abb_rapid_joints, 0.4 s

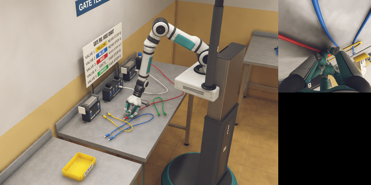R joints -35 52 118 -61 -27 17, 417 374 864, 8 53 -84, 12 83 54, 21, tips 0 23 109, 10 -2 145, -16 -18 82, 4 -7 128, -10 -2 145. Torso joints 812. Base. Camera -714 1765 2131, 51 -69 -52, -80 -60 0
MoveAbsJ [-35.2,51.6,118.0,-61.5,-26.5,17.2], vmax, fine, tool0;
g_MoveTo 20.8;
Set_thumb [0.0,23.2,109.5];
Set_index [9.7,-1.5,145.0];
Set_middle [-15.9,-17.5,82.4];
Set_ring [4.3,-7.1,127.9];
Set_little [-9.7,-1.8,144.7];
Set_torso [812.3];
Set_base [0.0,0.0,0.0];

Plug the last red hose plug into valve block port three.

MoveAbsJ [-35.1,43.0,123.3,-60.9,-23.9,22.8], vmax, fine, tool0;
g_MoveTo 31.4;
Set_thumb [0.0,28.1,99.9];
Set_index [-4.9,-0.8,135.7];
Set_middle [-12.0,-16.8,92.9];
Set_ring [12.4,-17.3,110.8];
Set_little [4.5,-0.6,135.5];
Set_base [-0.2,-0.1,0.0];
